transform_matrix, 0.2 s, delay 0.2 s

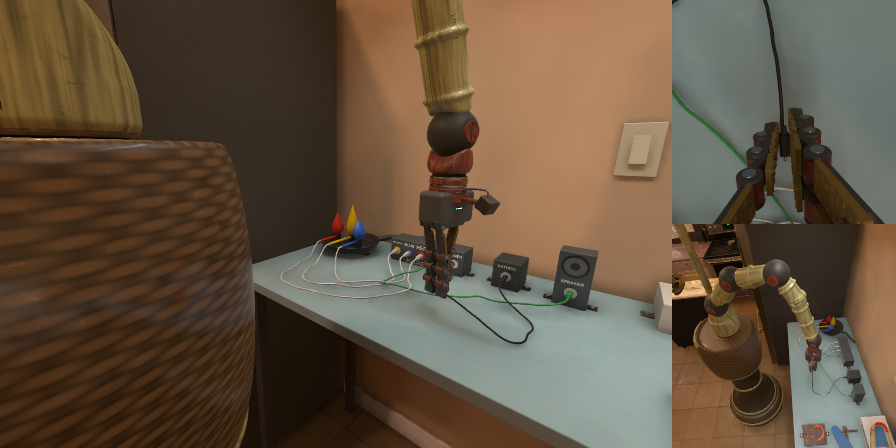R 501 -256 67, -1 0 -100, -91 41 0, 9. Base. Camera -72 -387 322, 82 52 -24, 54 -84 0
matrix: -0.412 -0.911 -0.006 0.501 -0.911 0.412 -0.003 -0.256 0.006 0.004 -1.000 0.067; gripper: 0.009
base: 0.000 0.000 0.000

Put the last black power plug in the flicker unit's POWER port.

matrix: -0.894 -0.449 -0.001 0.570 -0.449 0.894 -0.003 -0.243 0.002 -0.002 -1.000 0.067; gripper: 0.000
